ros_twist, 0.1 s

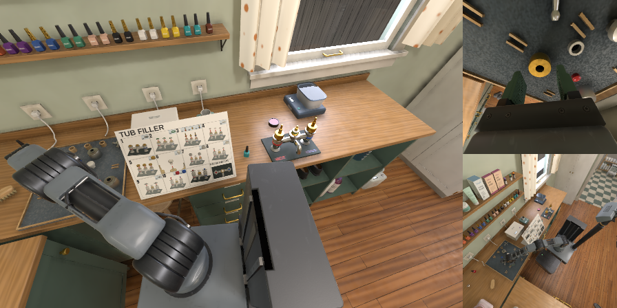R 574 -331 65, 0 0 -100, -55 -84 0, 55. Base. Head -95 52. Camera -66 91 739, -5 -61 -79, -100 9 0

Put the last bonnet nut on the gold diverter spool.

twist: {linear: {x: 0.005, y: -0.005, z: -0.041}, angular: {x: 0.00, y: 0.00, z: 0.00}}
gripper: {position: 0.055}
cmd_vel: {linear: {x: 0.000, y: 0.000}, angular: {z: 0.00}}
head: {pan: 0.00, tilt: 0.00}
